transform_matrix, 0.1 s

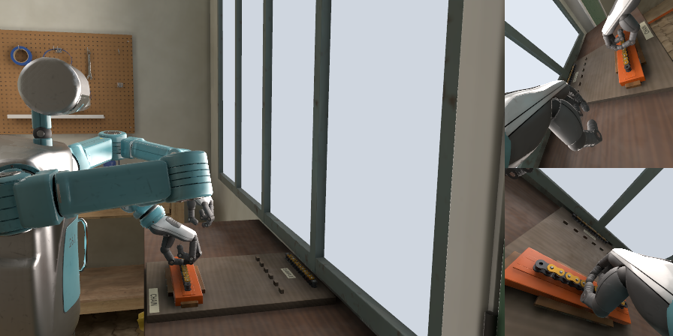R 402 13 49, 7 -1 -100, 96 -28 7, 0, tips 17 40 104, 20 50 105, 7 44 64. L 472 240 88, 0 0 -100, -57 82 0, 11, tips 17 -28 107, 17 -66 108, 6 -43 74. Base. Camera 310 -1067 445, 24 96 -13, 97 -24 1
right matrix: 0.280 0.957 0.072 0.402 0.960 -0.280 -0.012 0.013 0.009 0.073 -0.997 0.049; gripper: 0.000; thumb: 0.017 0.040 0.104; index: 0.020 0.050 0.105; middle: 0.007 0.044 0.064
left matrix: -0.823 -0.568 -0.002 0.472 -0.568 0.823 -0.003 0.240 0.004 -0.001 -1.000 0.088; gripper: 0.011; thumb: 0.017 -0.028 0.107; index: 0.017 -0.066 0.108; middle: 0.006 -0.043 0.074
base: 0.000 0.000 0.000

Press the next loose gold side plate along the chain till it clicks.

right matrix: 0.281 0.957 0.068 0.402 0.960 -0.280 -0.021 0.012 -0.001 0.071 -0.997 0.054; thumb: 0.018 0.047 0.103; index: 0.021 0.043 0.103; middle: 0.007 0.044 0.065
left matrix: -0.823 -0.568 -0.003 0.473 -0.568 0.823 -0.004 0.240 0.004 -0.001 -1.000 0.089; thumb: 0.017 -0.029 0.107; middle: 0.007 -0.043 0.074
